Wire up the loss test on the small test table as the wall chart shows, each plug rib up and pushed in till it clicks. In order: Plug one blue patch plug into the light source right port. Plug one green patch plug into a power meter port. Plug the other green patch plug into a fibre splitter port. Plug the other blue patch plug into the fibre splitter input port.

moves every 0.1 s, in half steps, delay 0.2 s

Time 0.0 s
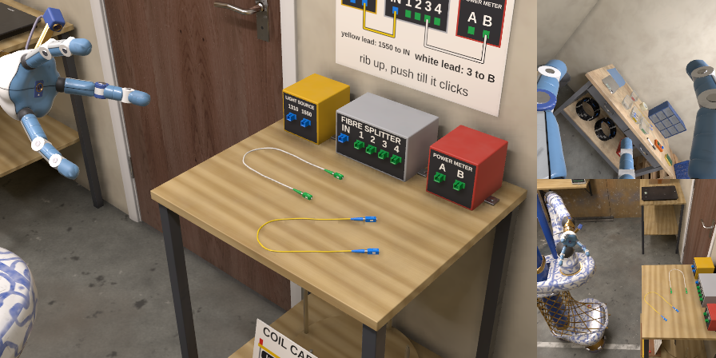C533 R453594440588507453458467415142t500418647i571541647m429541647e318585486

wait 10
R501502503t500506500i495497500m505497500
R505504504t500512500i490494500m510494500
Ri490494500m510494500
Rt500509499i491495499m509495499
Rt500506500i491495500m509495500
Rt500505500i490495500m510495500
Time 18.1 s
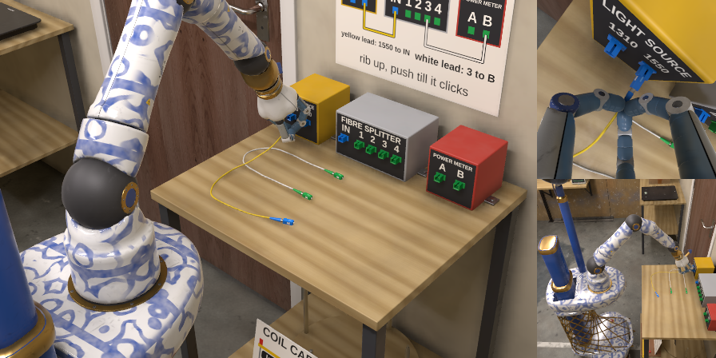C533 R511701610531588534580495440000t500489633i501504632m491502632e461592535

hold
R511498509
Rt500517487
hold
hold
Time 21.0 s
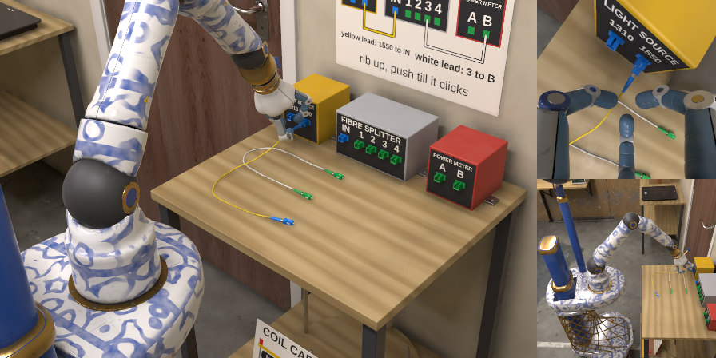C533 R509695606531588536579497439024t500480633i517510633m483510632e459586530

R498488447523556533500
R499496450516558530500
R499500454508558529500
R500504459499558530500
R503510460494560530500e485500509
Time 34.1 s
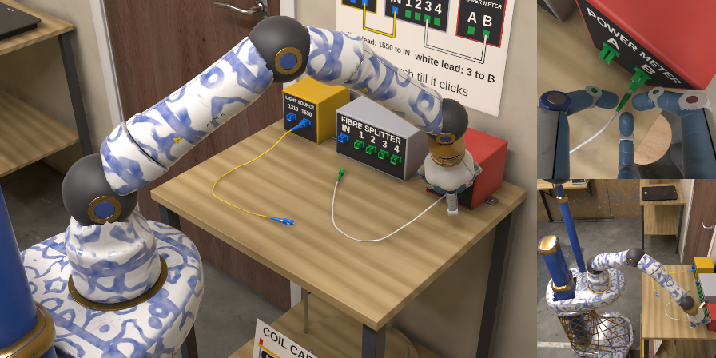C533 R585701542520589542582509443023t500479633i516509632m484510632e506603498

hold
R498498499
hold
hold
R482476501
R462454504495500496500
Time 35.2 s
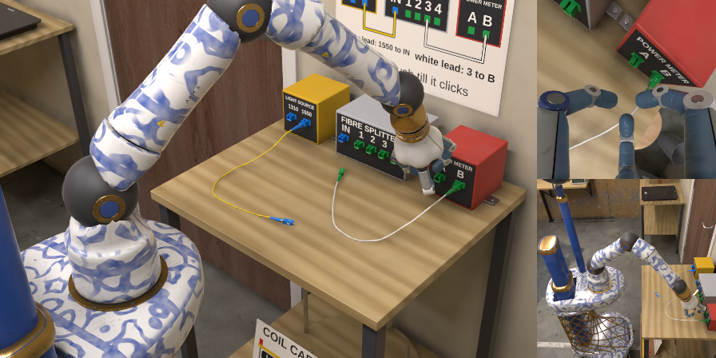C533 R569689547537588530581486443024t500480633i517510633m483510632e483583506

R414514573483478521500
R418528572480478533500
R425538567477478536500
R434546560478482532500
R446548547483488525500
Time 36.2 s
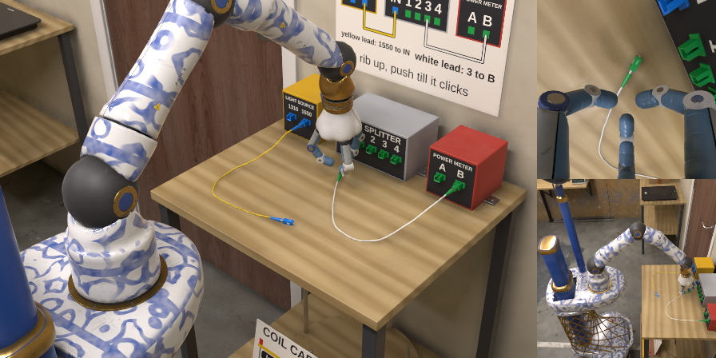C533 R534703574504599510595499470024t500480633i517510633m483510632e477594529

hold
hold
hold
R507520505504500500500
R511540511508498497500
R510542508505498498500
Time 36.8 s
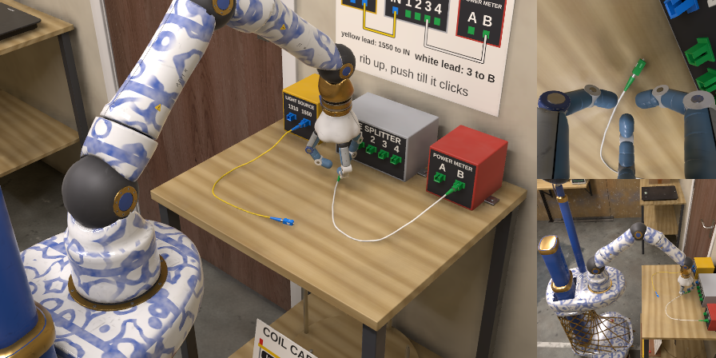C533 R533704575503599511595500470024t500480633i517510633m483510632e477595529

R504530502
R500520500
R498512499
R500506500
hold
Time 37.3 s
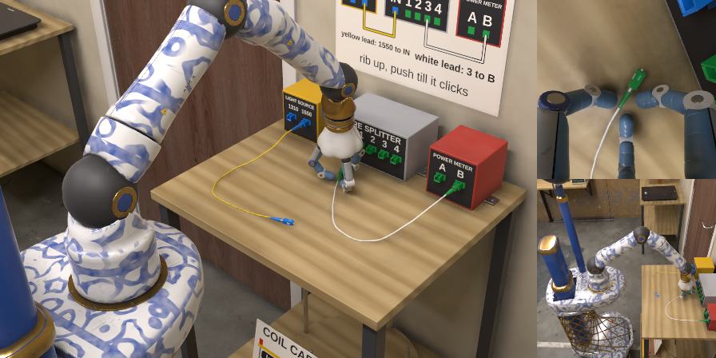C533 R535713576504599514596500471023t500480633i517510633m484510632e481600531

Rm499500501
R500502500
Rt500504500i497498500m501499502
Rt500506499i495497499m503498501
hold
Rt500505500i495497500m504498501
Rt500504500i496498500m503498501
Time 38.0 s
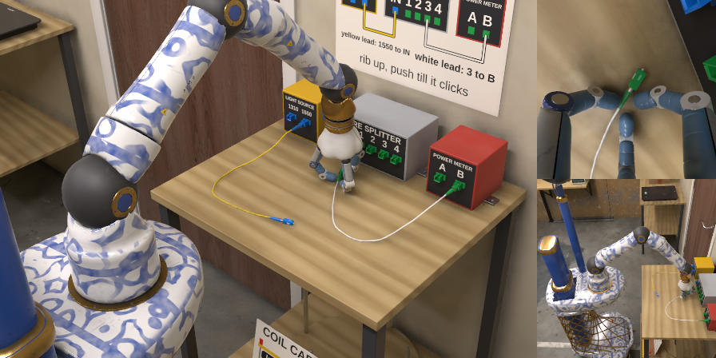C533 R535713576504599514596500471017t500484633i514508633m485509632e481600531

Rt500504500i496498500m503498501
Rt500504500i496497500m503498501
Rt500505500i496497500m504498501
Rt500499500i498498500m504498501
Rt500502499i497498498m502499499
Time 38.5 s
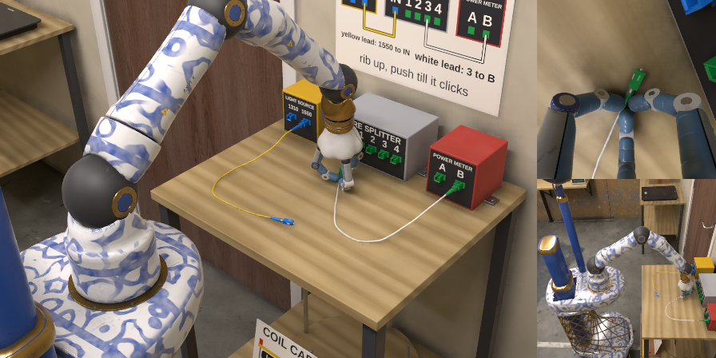C533 R535713576504599514596500471006t500490633i509506634m490506632e481600531

Rt500505497i494496496m504497497
Rt500506497i494496496m504497497
R500500500i495496496
R500496500m504497497
R500490500
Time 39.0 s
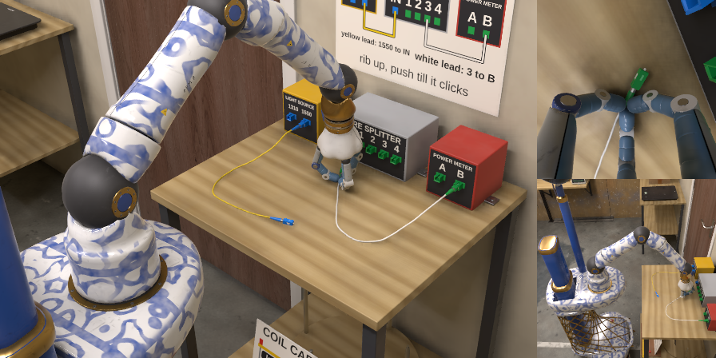C533 R535713576504599514596500471003t500490633i507506633m492505632e481600531

R500480500t500504498i497496497m503498498
R500472500
R500468500
R500468500
R500478500
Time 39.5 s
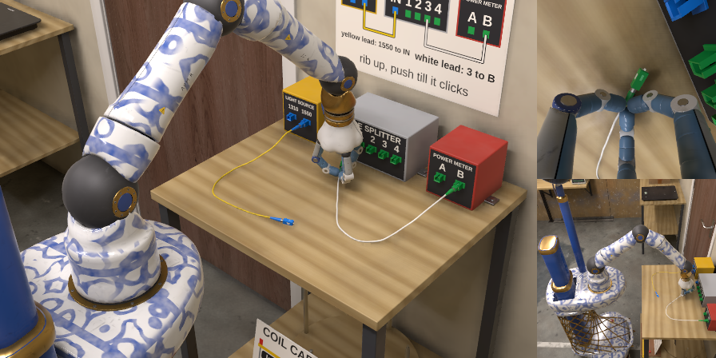C533 R535708576504599514596500471003t500491633i507506633m492505633e480597529

hold
hold
hold
R509496493498516499500
R521492485496530500500
R525490482494534500500
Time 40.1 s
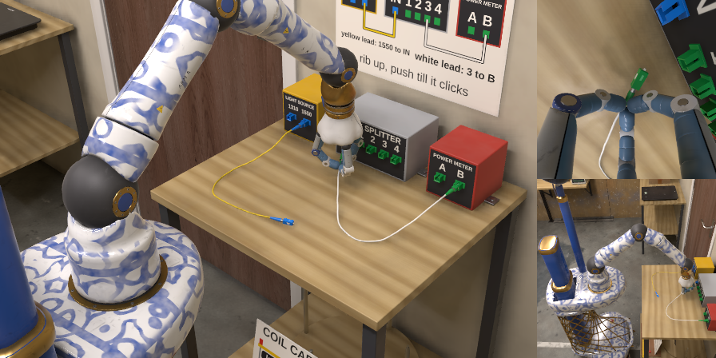C533 R535705576504599513595500470003t500491633i507506633m492505633e478596529

R523492481492534499500
R523492481492536499500
R525490482492536499500
R525492482492534499500
R522492483494532498500
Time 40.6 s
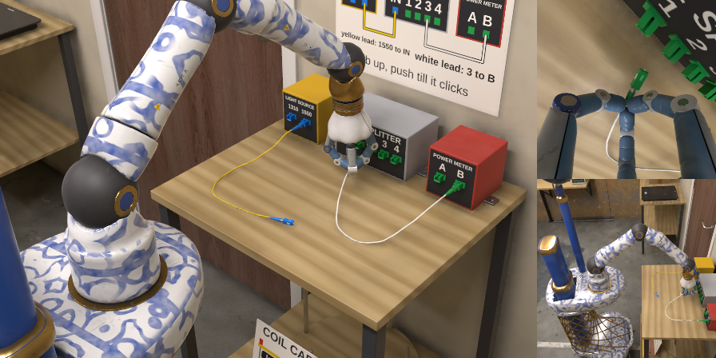C533 R542702571508600505580497440003t500491633i507506633m492505633e477598532

R515494491496520498500
hold
hold
hold
R505498504499502502500
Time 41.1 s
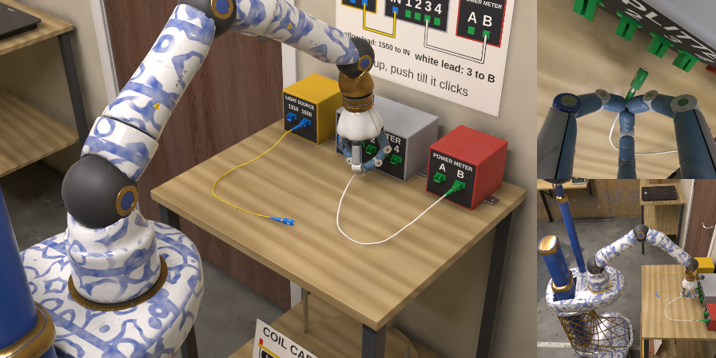C533 R546701568509600500567494426003t500491633i507506633m492505633e477600534

R509498510
R509498510499502502500
R507498509
R508500507
R508500507
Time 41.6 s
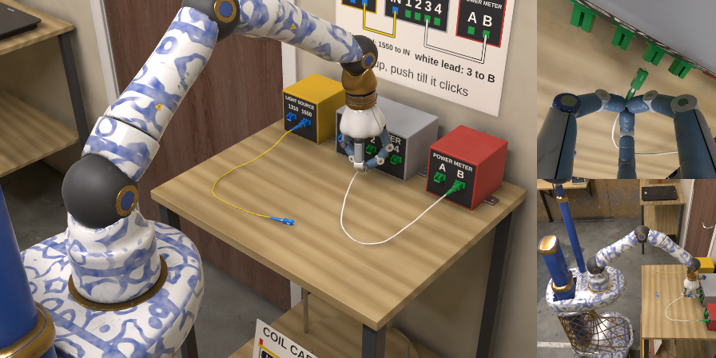C533 R547701570508600499566494425003t500491633i507506633m492505633e479603535

R507500505
R505500504
R505500504i496496496
R505500504503500497500i497496497
R503500503510500491500
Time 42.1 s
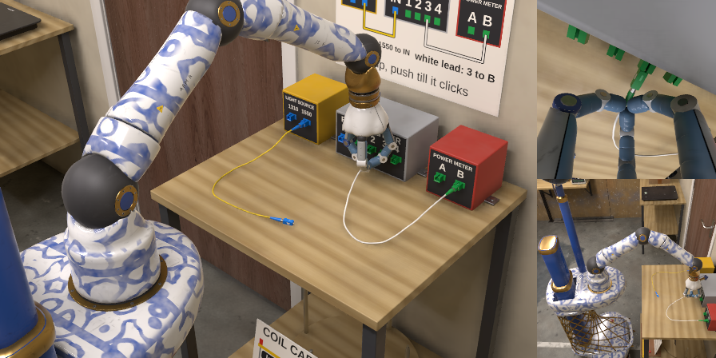C533 R549701571508600499566494426003t500491633i507506633m492505633e480604536

R500498500516498483500
R498498499519498480500
R498498499521498480500i496496496
R500498500521498480500t500505497m504497497
R500498500521500480500i495495495
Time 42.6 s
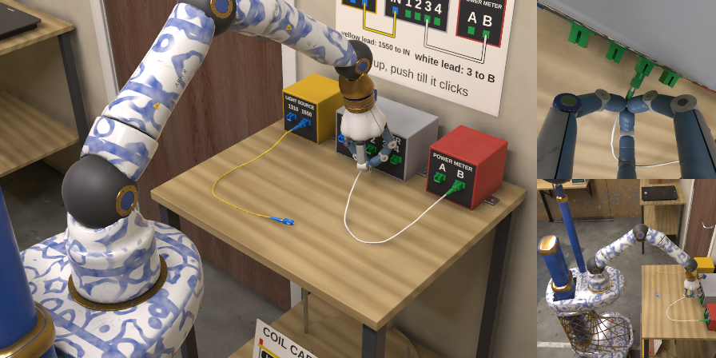C533 R549701572518598509567495426003t500490634i507506634m492505632e477598533

R500498500520500482500
R501498498518498482500
R501496498
R500496500503500497500
hold
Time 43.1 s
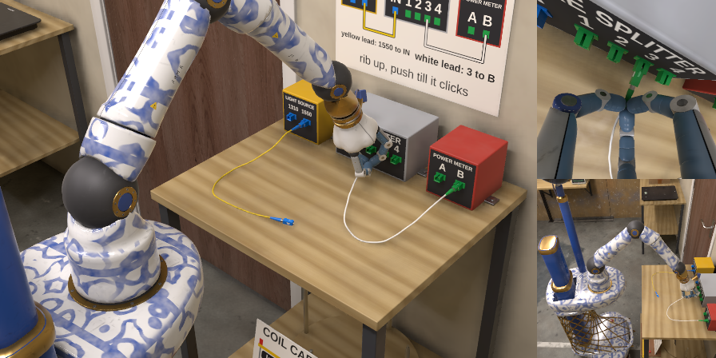C533 R550701572536589528567497426002t500490634i506506634m493505631e477589523

hold
R502498501500490500500t500507495i494494494m505496497
R502498501500478500500t500512491i488490488m511493492
R504498500500474500500t500517486i482487481m518490485
R504498500501476498500t500518485i481486479m519489483
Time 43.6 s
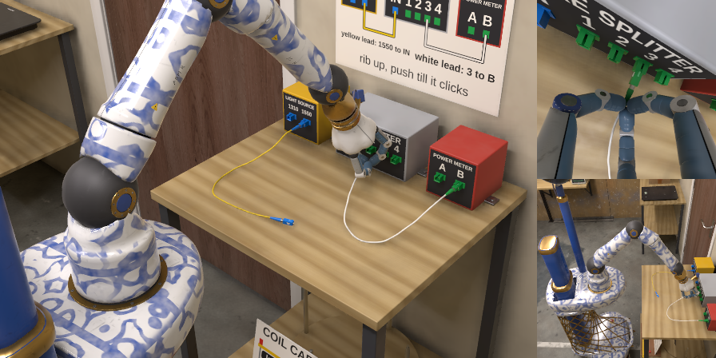C533 R549701572535589530571497429002t500490634i506506633m493504631e479589520

R505498504503484499500
R508498506502494501500i483486481
R511498509
R513498512
R514498512
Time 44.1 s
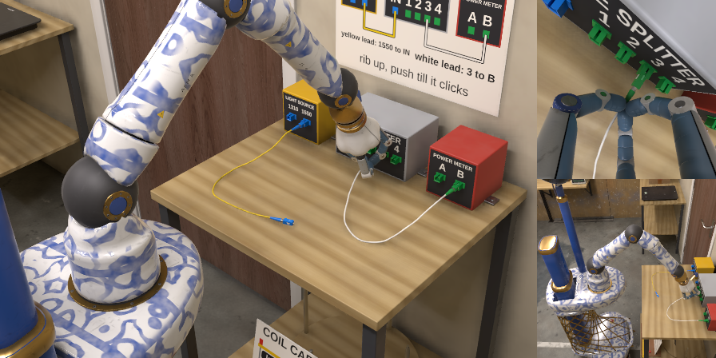C533 R550701572530588536580497440000t500490634i503506632m492503631e484589516

R514500512
hold
hold
R506500502
R501500498
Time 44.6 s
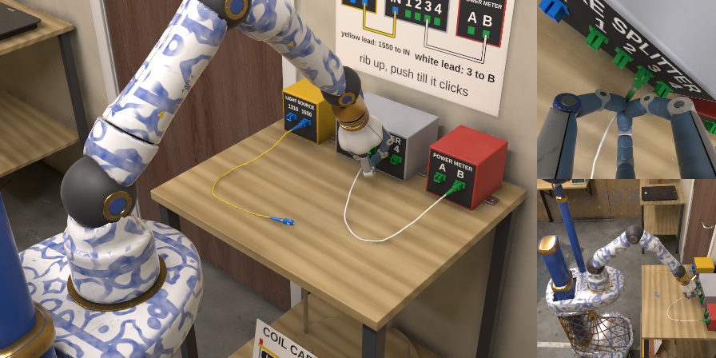C533 R551701574530589536580497441000t500490634i502506632m492502631e484590517

R499500497
R497500497
hold
hold
Ri484487482
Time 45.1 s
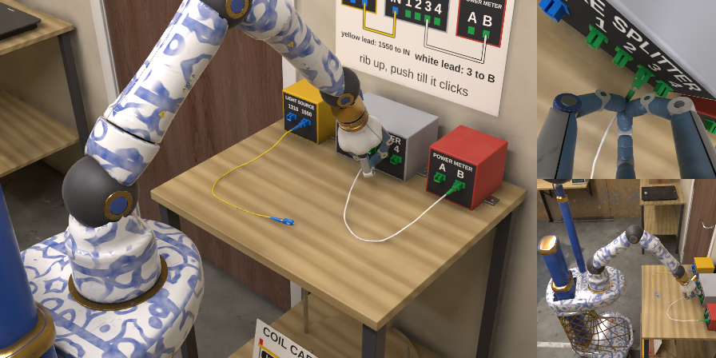C533 R551701573530588536580497440000t500490634i502506632m492503631e484589516

Rt500512490i490491488m514494489
Rt500500496i503499496m501501497
Rt500490500i513504501m492507501
R497498497t500489500i514505501m490508501
R494496493t500489500i511504502m489508502
R494494493t500496499i506502501m495503501
R494492493t500500499
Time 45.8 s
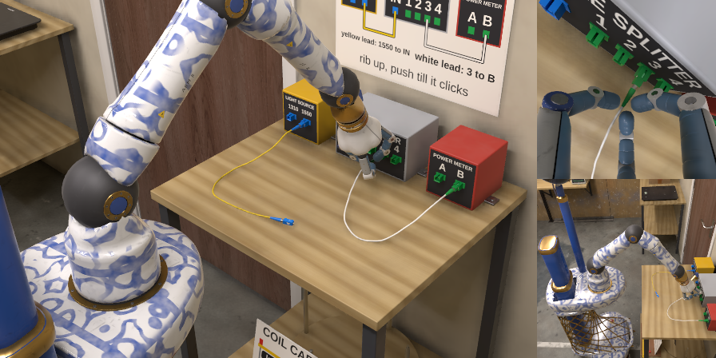C533 R550700572530588536580497440021t500480633i515510632m484510632e484589515

R495494496
hold
hold
R484478487
R463456474500504500500
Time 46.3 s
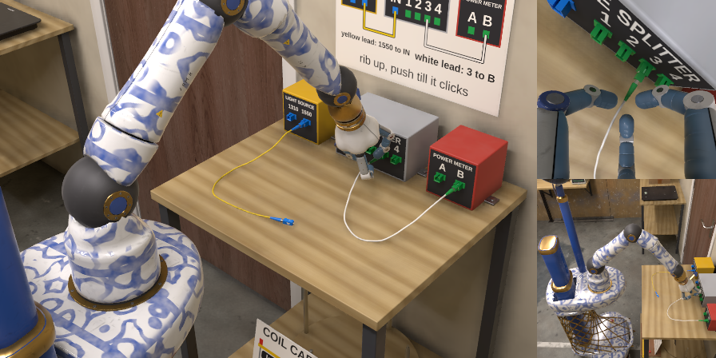C533 R549699572530588536580497440024t500480632i517510633m482510632e483587515

R436450461504520502500
R418456453508540506500
R414472452514552512500
R419488456518558520500
R426500459515560528500
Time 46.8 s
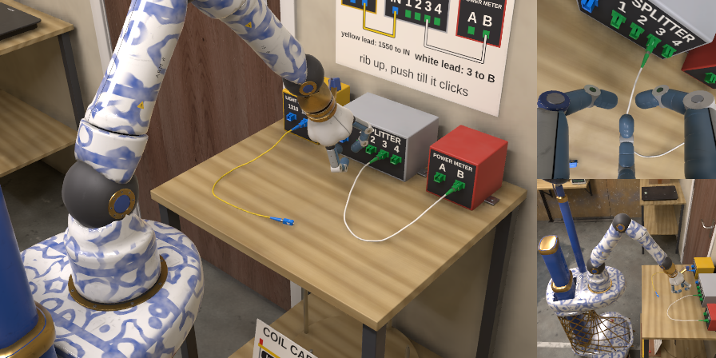C533 R532688561536587534562505422024t500480632i517510633m482510632e465574507

R430506465509560532500
R433514468501560535500
R435520469495560534500
R437526470487560531500
R437532470483560530500
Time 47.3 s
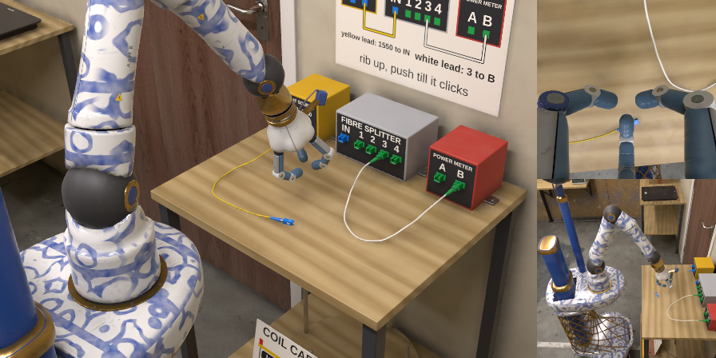C533 R513690551526594522508521402024t500480632i517510633m482510632e449571511

R442542474481556525500
R447548476481548520500
R460544481484530513500
R477534488489512506500
R488520493494504504500
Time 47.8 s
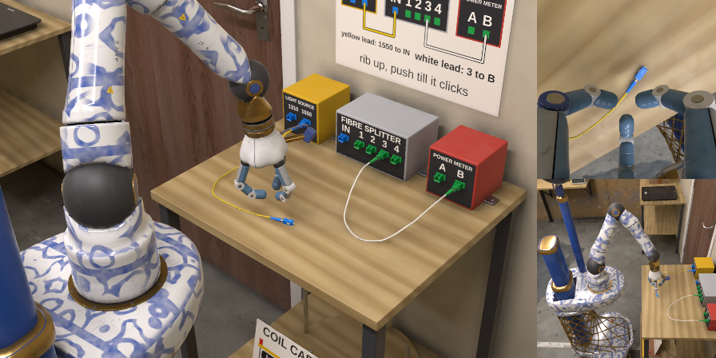C533 R498701544512599499461504408024t500480632i517510633m482510632e440579525

hold
hold
hold
hold
R512520498500504500500
R519540497500506500500
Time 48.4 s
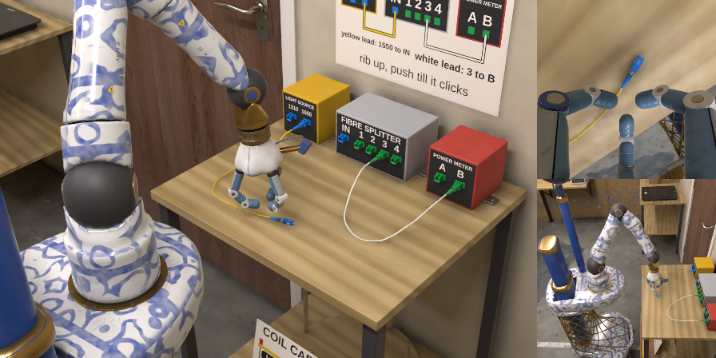C533 R496704543510599496459500409024t500480632i517510633m482510632e440580528

R513542499500504500500
R503530499500502500500
R501518498
R500512500
R500506500
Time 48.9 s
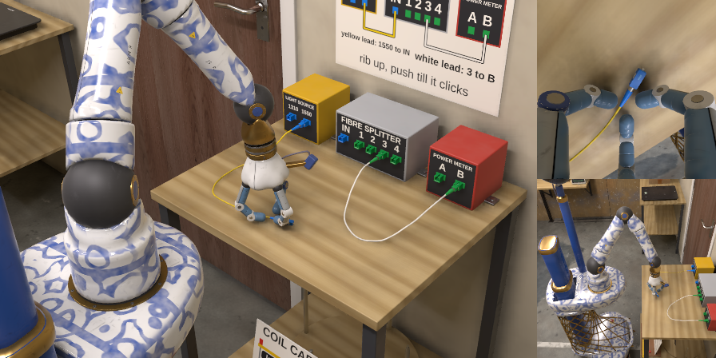C533 R499713543509599495456500410024t500480632i517510633m482510632e445586533

hold
hold
Rt500505500i496497500m503498501
hold
Rt500505500i495498500
Rt500504500i495498500m503498501
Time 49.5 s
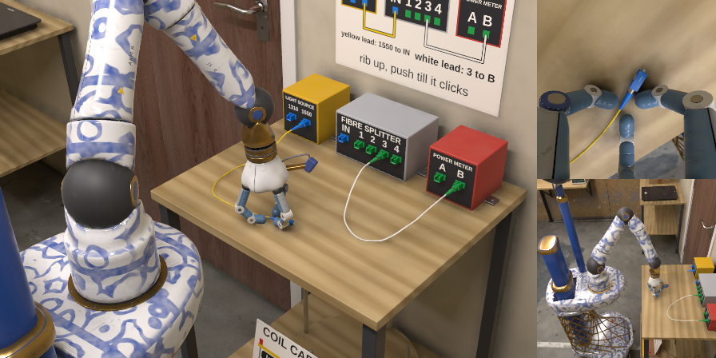C533 R499713543509599496456500410020t500482632i516509633m484509631e446586534

Rt500504500i495498500m503498501
Rt500504500i496497500m503498501
Rt500504500i495497500m503498501
Rt500504500i495497500m503498501
Rt500499500m503498501
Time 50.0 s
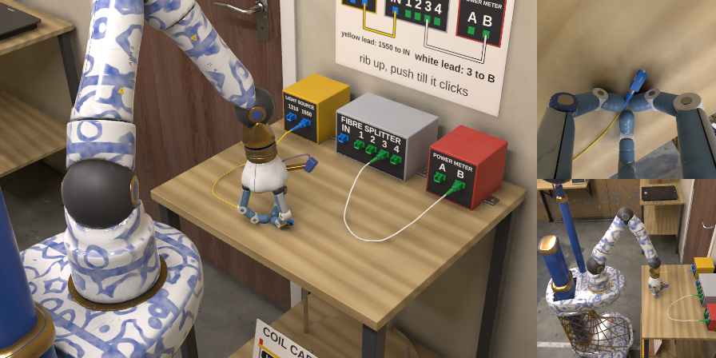C533 R499713543509599496456500410007t500489632i509506633m489507632e446586534

Rt500501499i498498498m500499500
Rt500504498i495496496m504498498
Rt500505498i495496496m504498497
R500498500
R500494500t500505497
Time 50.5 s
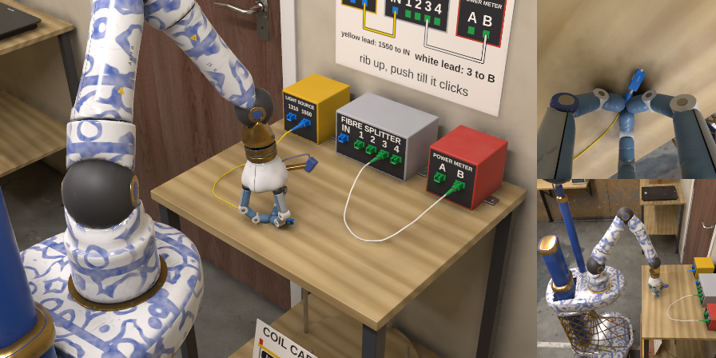C533 R499713543509599496456500410004t500489633i506505633m491506632e446586534

R500486500t500504498i497496497
R500476500t500503498m503498498
R500470500
R500468500
R500472500
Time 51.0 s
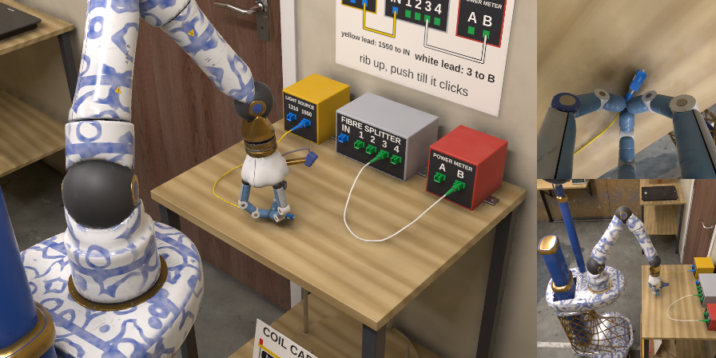C533 R499709543510599496456500410004t500490633i506505633m491506632e444584532

R501486498
hold
hold
R509474519499494502500
R519450538499486502500
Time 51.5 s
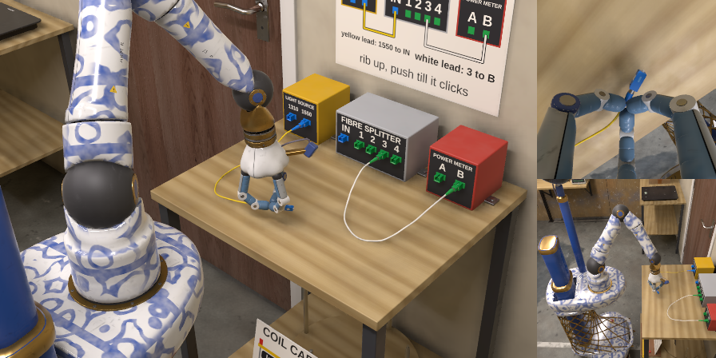C533 R499705543510599496456500410004t500490633i506505633m491506632e441582529

R529446555498468504500
R538456565500450506500t500504497
R541472569501442507500i496496496m504497497
R539486563502440505500
R538498561502440505500
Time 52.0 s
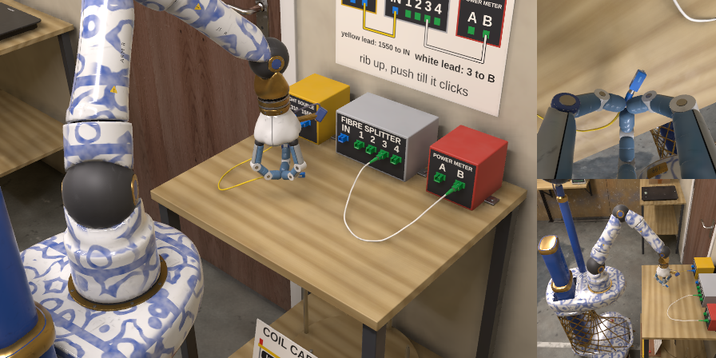C533 R507693558506600498489498401003t500490633i506505633m491506632e445582529

R538508559504440506500
R542516561505440504500
R544522561506442502500
R543528563506446502500
R544528561507452503500
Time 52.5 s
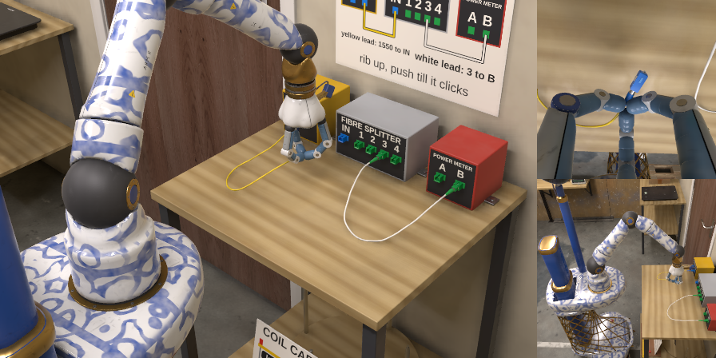C533 R518696574502600501545500410003t500490633i506506633m491505632e459591535

R536524549506466502500
R526518537504480502500
R514510519
R504504506503498499500t500504498i498495497m504498497
Rt500503499i499496498
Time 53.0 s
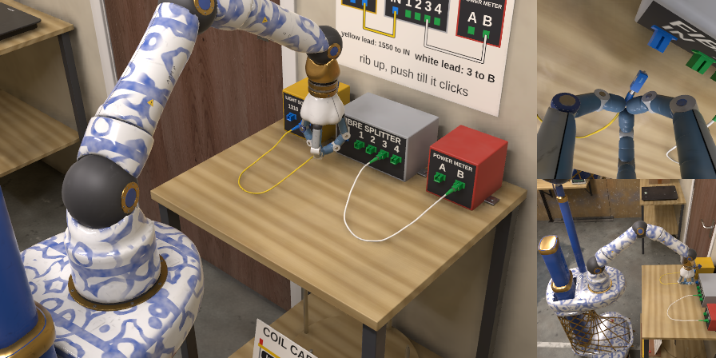C533 R526701586499600504567504426003t500490633i506506633m491505632e469601540

hold
hold
R506498507500500496500t500503498
R512496513499498493500
R511498515497498497500
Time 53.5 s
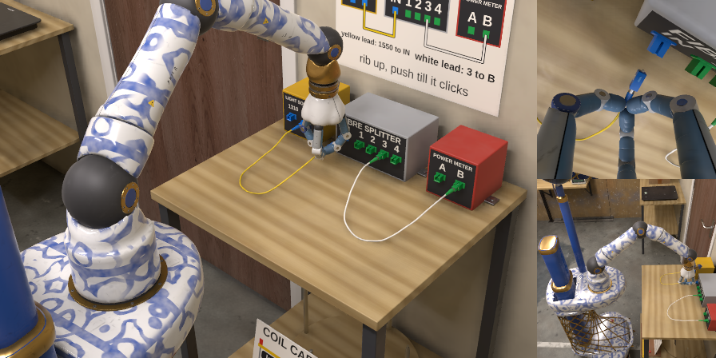C533 R526701586500600505567504426003t500490633i506505633m491506632e469601540

R509500510i497496497m503498498
R508500507
R506500507501500498500
R506498507503500497500
R505498504507500494500
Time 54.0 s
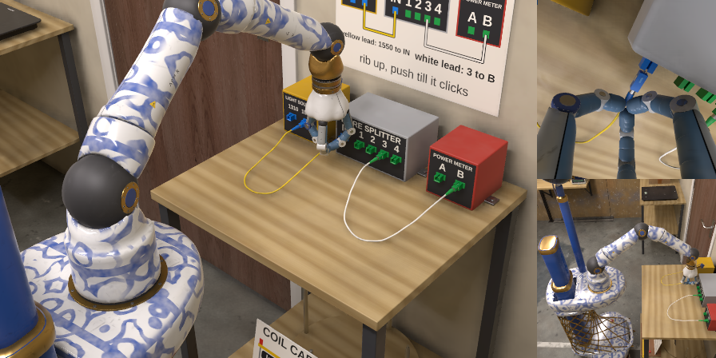C533 R529701589502600503568501427003t500490633i506506633m491506633e470604542

R505498504507500492500
R503498503508500490500
R503498503515500485500t500504498
R503498503521500480500m504498498
R504498502524500478500i497495496m504497497
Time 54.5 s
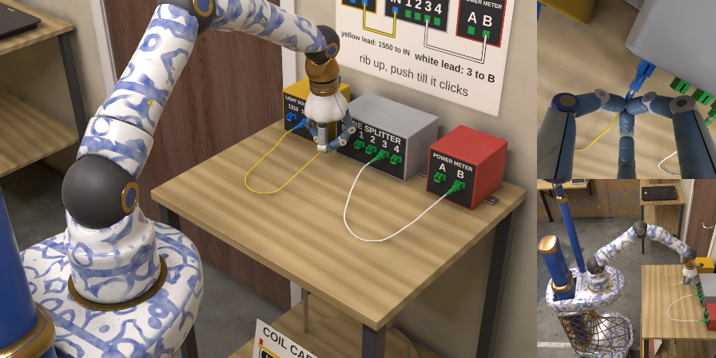C533 R530701590511599512569501427003t500490633i505506633m491506632e467600540

R503500499524500478500i498495497m503498498
R498498499524502478500i497495496m503497498
R500498500522502479500t500505497
R501496498512500487500
R501496498504500495500
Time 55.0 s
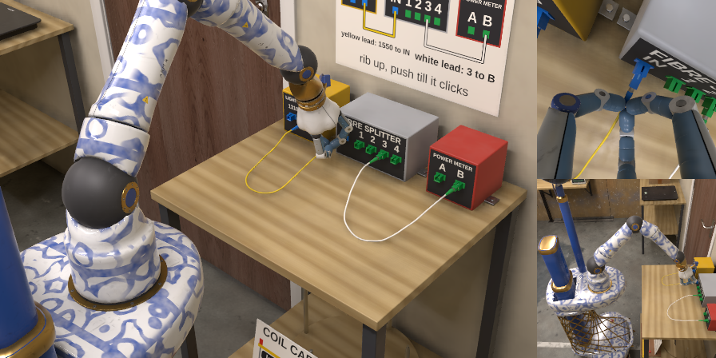C533 R530701591529591531569503427002t500489634i504506633m492505631e464592534

hold
hold
hold
R502500501500490500500t500507495i495494495m505496497
R503500499500480500500t500512491i489491489m511493491
R503500499500476500500t500516488i484488483m517490486
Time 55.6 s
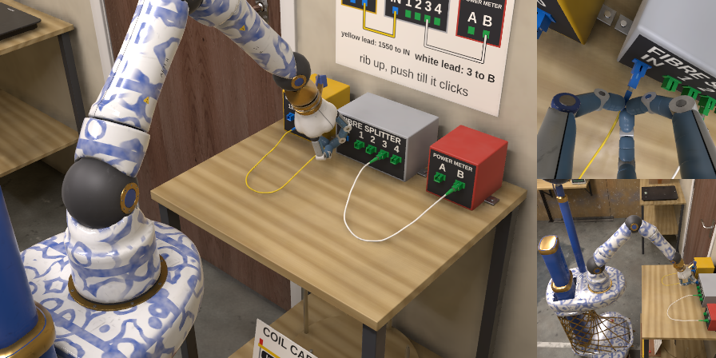C533 R531701591532588534569503427003t500489634i505506633m492505631e465590532

R502498501500478500500t500518486i482486480m519490483
R506498502500486500500
R509498504m519490483
R510498508
R513498510
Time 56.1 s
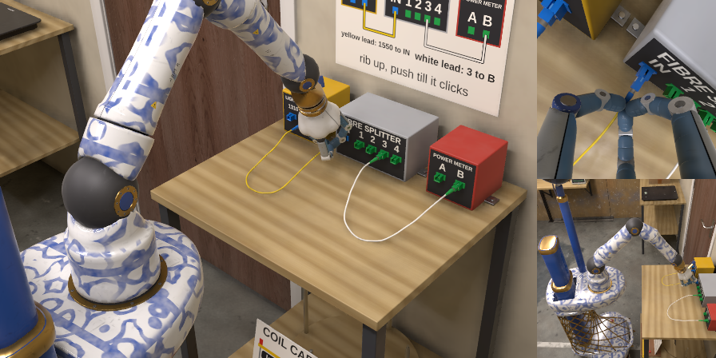C533 R531701591526589539581502441001t500490634i503506632m492503631e473589527

R515498511
R515498511
hold
hold
hold
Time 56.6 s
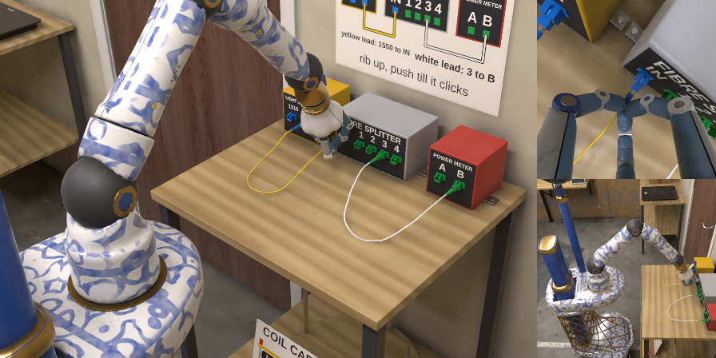C533 R532701593525589539581503442001t500490633i502506632m492503631e473590527

R506500500
R503500499
R500500496
hold
R500500496
hold
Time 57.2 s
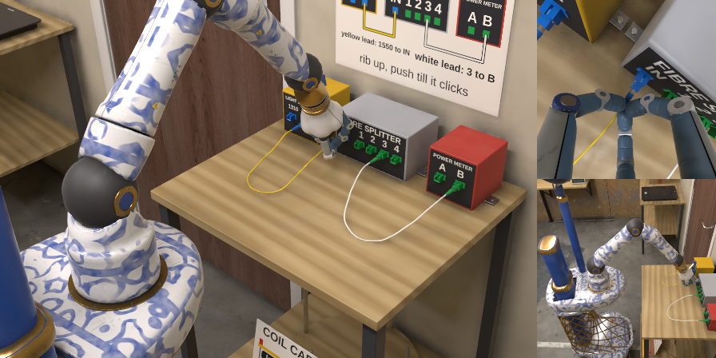C533 R532701593526588539581502441001t500490634i502506632m492503631e473590527

hold
R501500498t500516487i486488484m517492485
Rt500506493i496495492m508498493
Rt500494498i509502499m496505499
Rt500490500i514505501m491507501
R497498497t500489501i513504502m489508503
R493496495t500493501i509503502m493504503
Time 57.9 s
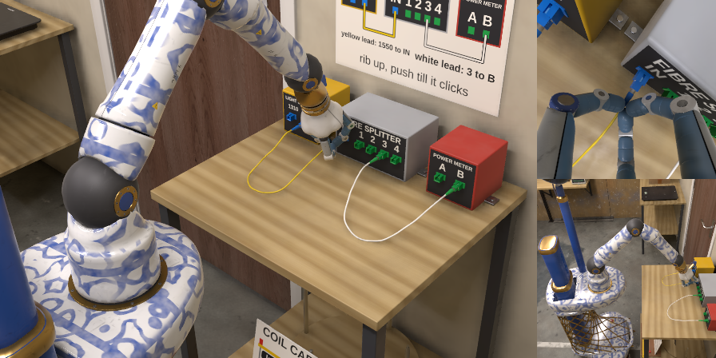C533 R532701592526588539581502441004t500488632i506506630m491504630e473590527

R493494495t500498500m497502501
R493492495
R497494497t500501500
R499496497
hold
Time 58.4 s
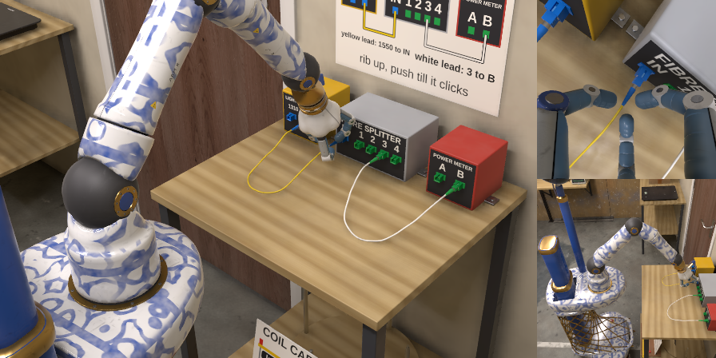C533 R531700591526588539581502441024t500479633i517510633m483510633e472588526

hold
R492474493t500497500i503502500m498501500
R483446482500502500500t500492500i507504500m493504500
R470422468501506498500t500487501i512507502m488507502
R460412460501508498500t500486506i515509509m485509509
